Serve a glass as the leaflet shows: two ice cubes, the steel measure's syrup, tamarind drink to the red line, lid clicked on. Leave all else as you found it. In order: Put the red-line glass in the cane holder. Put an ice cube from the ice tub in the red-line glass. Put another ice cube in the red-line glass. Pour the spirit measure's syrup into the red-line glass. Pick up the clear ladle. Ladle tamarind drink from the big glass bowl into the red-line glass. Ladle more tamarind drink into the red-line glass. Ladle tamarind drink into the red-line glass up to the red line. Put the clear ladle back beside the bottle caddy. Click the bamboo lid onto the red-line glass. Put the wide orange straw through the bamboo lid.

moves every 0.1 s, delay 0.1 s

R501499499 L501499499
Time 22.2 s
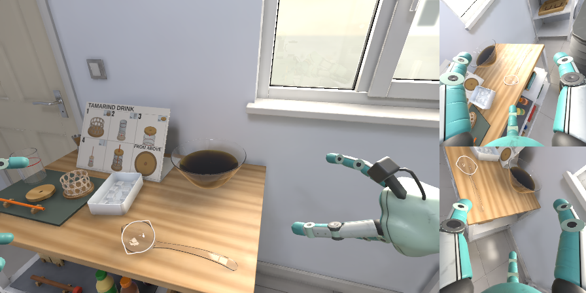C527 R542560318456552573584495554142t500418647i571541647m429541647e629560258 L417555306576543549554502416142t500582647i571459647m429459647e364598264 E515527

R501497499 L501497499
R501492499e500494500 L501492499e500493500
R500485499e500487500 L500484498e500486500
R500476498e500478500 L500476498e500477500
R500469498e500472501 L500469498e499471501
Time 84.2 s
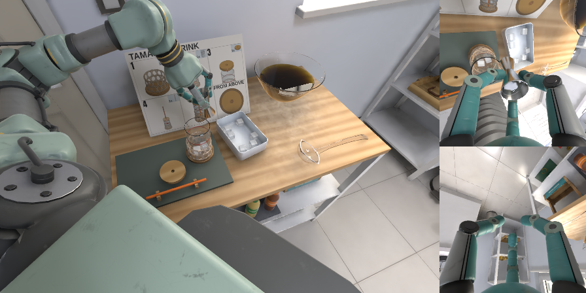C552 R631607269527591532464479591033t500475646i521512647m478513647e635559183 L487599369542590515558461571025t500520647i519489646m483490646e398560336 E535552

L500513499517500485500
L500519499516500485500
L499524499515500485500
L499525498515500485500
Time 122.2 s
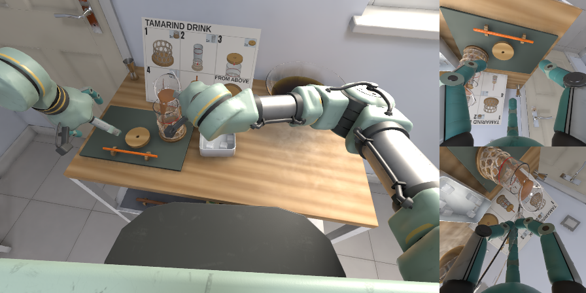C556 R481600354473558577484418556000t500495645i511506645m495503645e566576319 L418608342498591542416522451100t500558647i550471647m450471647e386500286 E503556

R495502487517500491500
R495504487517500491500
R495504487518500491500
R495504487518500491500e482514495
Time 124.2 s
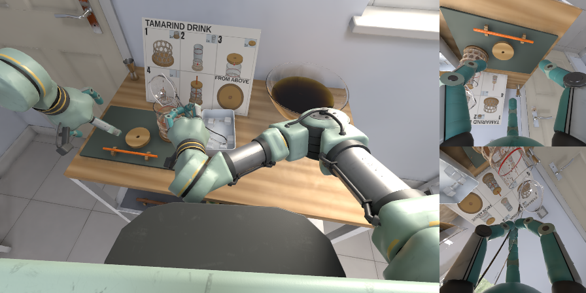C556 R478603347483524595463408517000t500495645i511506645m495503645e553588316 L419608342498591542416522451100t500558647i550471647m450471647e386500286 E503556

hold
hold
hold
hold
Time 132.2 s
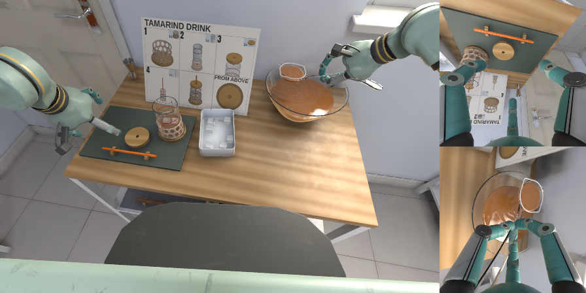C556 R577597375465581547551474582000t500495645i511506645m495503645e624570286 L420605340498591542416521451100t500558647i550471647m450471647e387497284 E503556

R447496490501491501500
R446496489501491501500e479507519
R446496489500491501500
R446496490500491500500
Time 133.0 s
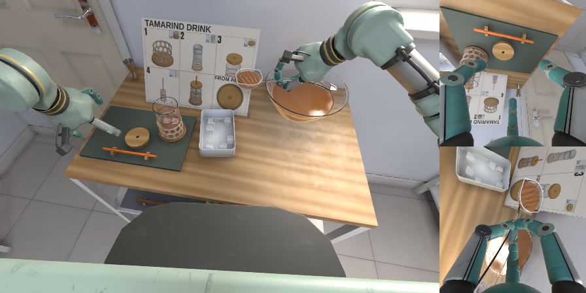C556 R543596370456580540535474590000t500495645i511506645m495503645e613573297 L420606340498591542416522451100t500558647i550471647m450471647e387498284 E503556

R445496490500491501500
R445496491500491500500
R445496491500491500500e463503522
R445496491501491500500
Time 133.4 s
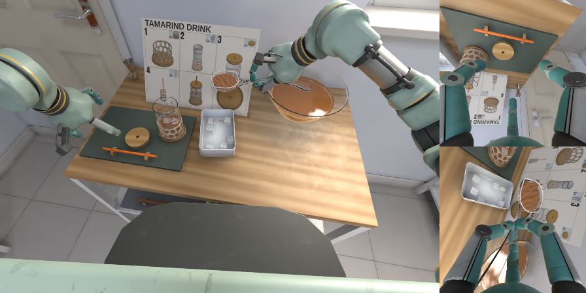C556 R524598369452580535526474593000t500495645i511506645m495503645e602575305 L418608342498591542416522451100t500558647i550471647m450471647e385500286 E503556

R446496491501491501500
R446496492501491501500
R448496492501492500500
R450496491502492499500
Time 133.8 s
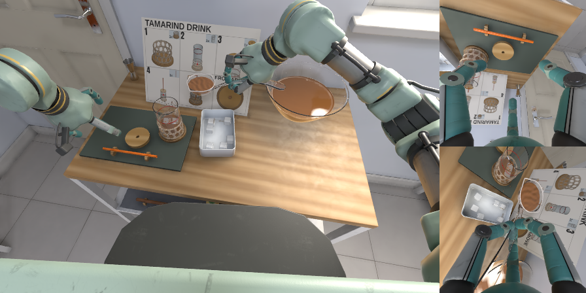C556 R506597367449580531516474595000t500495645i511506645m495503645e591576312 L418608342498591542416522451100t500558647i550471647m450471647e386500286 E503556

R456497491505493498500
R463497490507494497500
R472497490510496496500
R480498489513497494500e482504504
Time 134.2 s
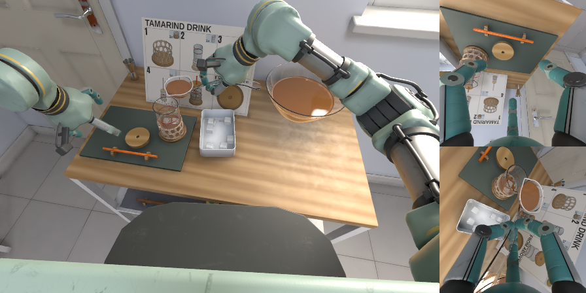C556 R491597365448580529508471595000t500495645i511506645m495503645e580575316 L418608342498591542416522451100t500558647i550471647m450471647e386500286 E503556

R487499489515498493500
R491501489516499493500
R494501490515500493500
R496500490515500493500
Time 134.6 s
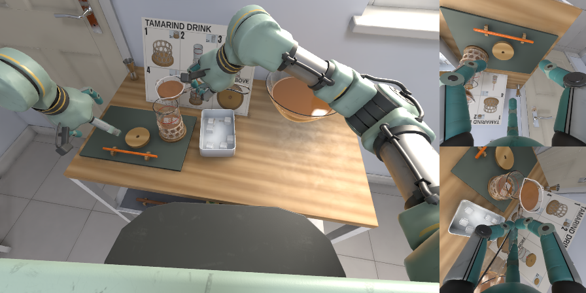C556 R486597362453579539503457590000t500495645i511506645m495503645e576575317 L418608342498591542416522451100t500558647i550471647m450471647e386500286 E503556

R496500491514500493500
R497500491513500493500
R497500491513500494500
R498500491513500494500
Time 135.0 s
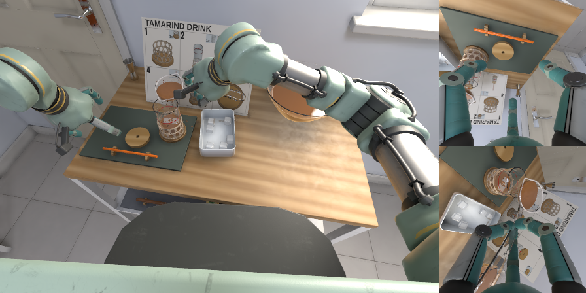C556 R484598360459576551499444583000t500495645i511506645m495503645e574576318 L418608342498591542416522451100t500558647i550471647m450471647e386500286 E503556

R498500491513500494500
R497501491512500494500
R497501492512500494500
R497502491513500494500
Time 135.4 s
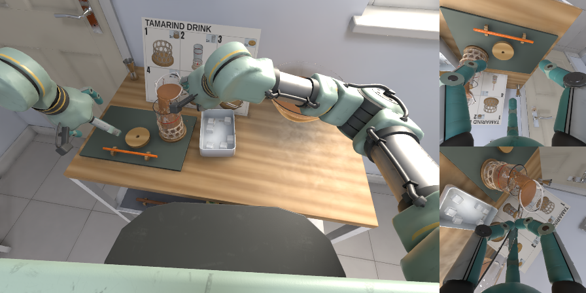C556 R484598358465571561494433574000t500495645i511506645m495503645e571577318 L418608342498591542416522451100t500558647i550471647m450471647e386500286 E503556

R497502491513500494500
R497502490513500494500
R496502490513500493500
R496502490514500493500
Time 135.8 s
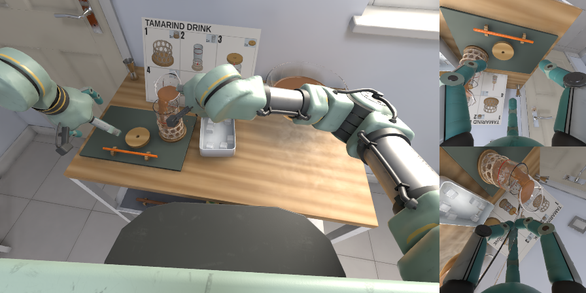C556 R483599356469564570489424564000t500495645i511506645m495503645e568579318 L418608342498591542416522451100t500558647i550471647m450471647e386500286 E503556

R496502490515500492500
R496502489516500492500
R495502488516500492500
R495503487517500491500
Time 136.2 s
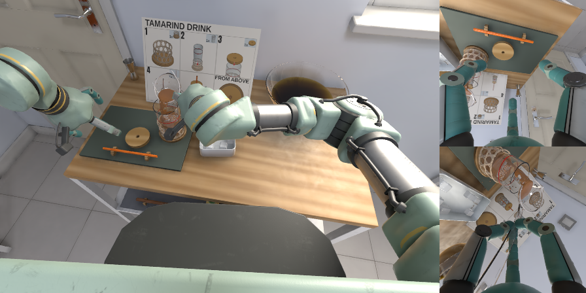C556 R481600354474555579482416552000t500495645i511506645m495503645e564582317 L418608342498591542416522451100t500558647i550471647m450471647e386500286 E503556

R495503487518500491500e483512496
R495503487518500491500e483511496
R495504487518500491500e484511496
R495504488517500492500e485511495
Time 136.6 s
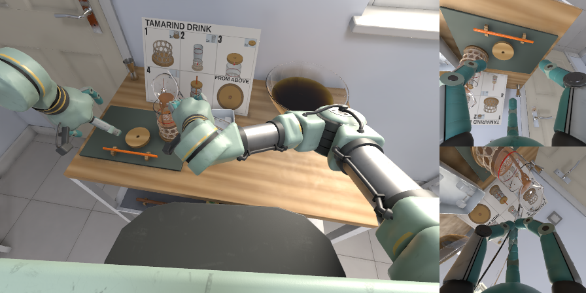C556 R479601351479542588474410536000t500495645i511506645m495503645e559587316 L419608342498591542416522451100t500558647i550471647m450471647e386500286 E503556

R497504490515500493500e488508496
R498503492512500494500
R499501494508500496500
R500500496505500497500
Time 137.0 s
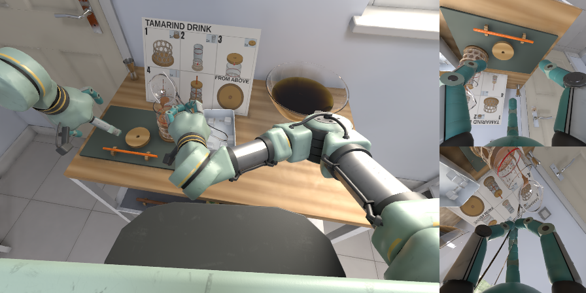C556 R478602348482528594466408521000t500495645i511506645m495503645e555590314 L419608342498591542416522451100t500558647i550471647m450471647e386500286 E503556

hold
hold
hold
hold
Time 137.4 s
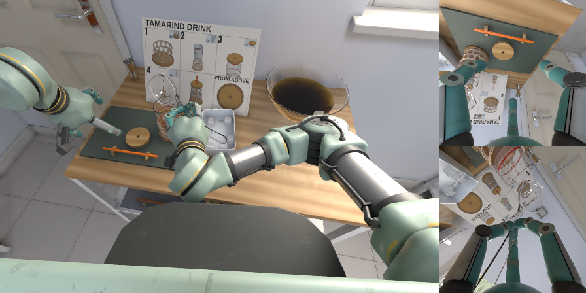C556 R478602347483524595464408517000t500495645i511506645m495503645e554591314 L419608342498591542416522451100t500558647i550471647m450471647e386500286 E503556

hold
hold
hold
R502499499
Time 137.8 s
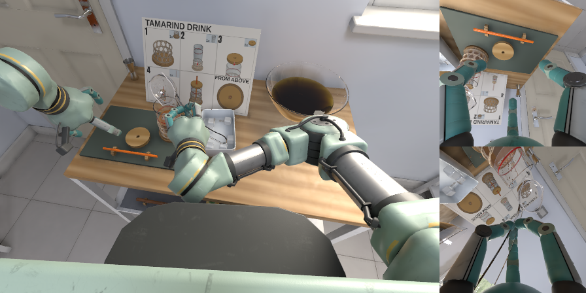C556 R478602347483524595463408517000t500495645i511506645m495503645e554591314 L419608342498591542416522451100t500558647i550471647m450471647e386500286 E503556

hold
hold
hold
hold
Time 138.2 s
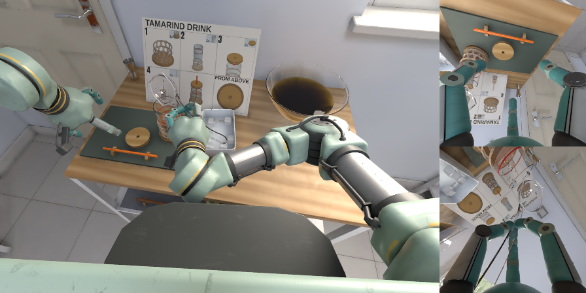C556 R478603347483524595463408517000t500495645i511506645m495503645e554591314 L419608342498591542416522451100t500558647i550471647m450471647e386500286 E503556

hold
hold
hold
R502496499499500501500
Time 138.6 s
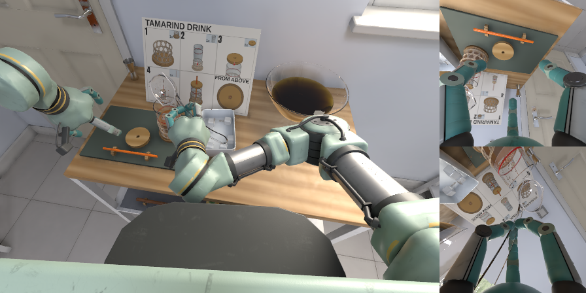C556 R478603347483524595463408517000t500495645i511506645m495503645e554591314 L419608342498591542416522451100t500558647i550471647m450471647e386500286 E503556

R503494500496500503500
R506490502491500505500
R510486504486500508500
R513482506482500510500e518485506
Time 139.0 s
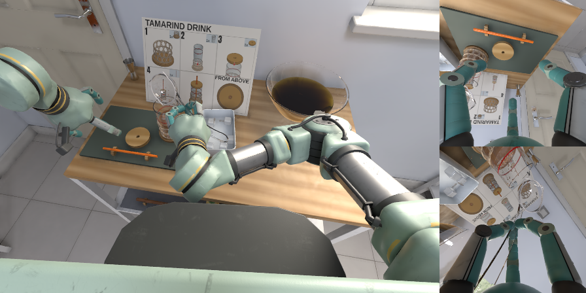C556 R479602348482527594466408520000t500495645i511506645m495503645e555591314 L419608342498591542416522451100t500558647i550471647m450471647e386500286 E503556

R516480508480501511500e523481508
R521480509480502511500t500523483i470483476m529483473
R528482511480503510500t500520487i475486481m525485478
R538485512482506508500
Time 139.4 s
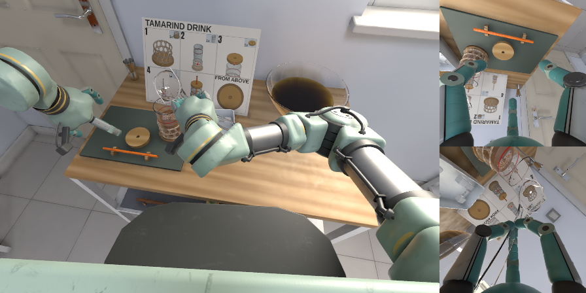C556 R483597350479544587476411539000t500495645i511506645m495503645e561586316 L419608342498591542416522451100t500558647i550471647m450471647e386500286 E503556

R548488513484508506500
R556491514486511504500e544482498
R561492516487512503500t500520486e547482495
R563493517487512503500e547479493
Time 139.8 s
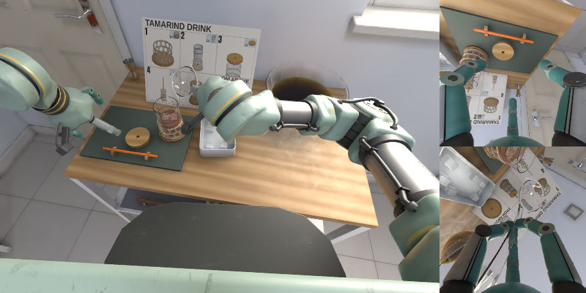C556 R496594354481558579486419556000t500494645i511506645m495503645e573581316 L419608342498591542416522451100t500558647i550471647m450471647e386500286 E503556

R563493517487512502500e547483490
R563493518487513502500
R563493518488513502500
R563492520488513502500
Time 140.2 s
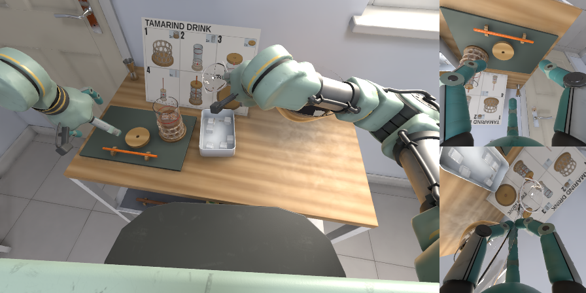C556 R515592360490569572496427569000t500494645i511506645m495503645e587575314 L418608342498591542416522451100t500558647i550471647m450471647e386500286 E503556

R563492520488513502500
R563492521487512502500
R564492522487512502500
R564493522487512503500e523488488
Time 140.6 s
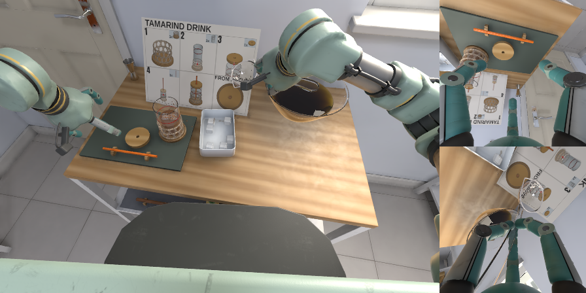C556 R535591366498578563508437577000t500494645i511506645m495503645e599569309 L418608342498591542416522451100t500558647i550471647m450471647e386500286 E503556

R564493523487513503500e519488490
R564493524488513502500e513490493
R564493524488513502500
R562494524488512502500
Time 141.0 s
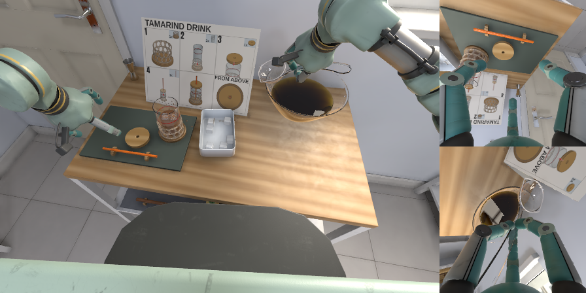C556 R555589373503586551520450584000t500494645i511506645m495503645e607565305 L418608342498591542416522451100t500558647i550471647m450471647e385500286 E503556

R559498523488511502500
R547508521489509500500
R534521517490507499500
R519532512492504498500t500522485i473484479m527484476
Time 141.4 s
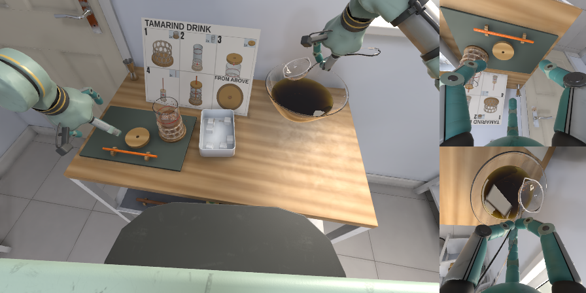C556 R576587379507592538532462587000t500494645i511506645m495503645e610559303 L420605340498591542416522451100t500558647i550471647m450471647e387498284 E503556

R508540507494503498500t500524482i470483474m530483471
R502540503t500522485i473484479m527484476
R500538501498501499500t500520486i474485481m525485478
R501533500499501500500
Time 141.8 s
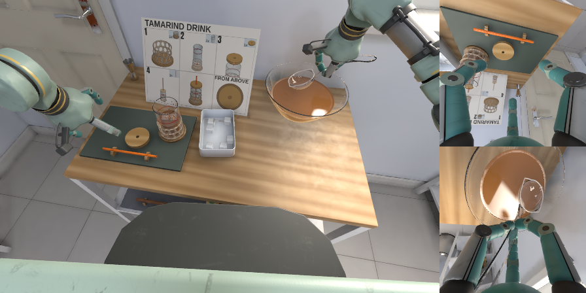C556 R578601384510595530535468588000t500495645i511506645m495503645e605565306 L418608342498591542416522451100t500558647i550471647m450471647e385500286 E503556

R501530499499501502500
R503527499499502504500
R504523499498503507500
R508519499498505512500
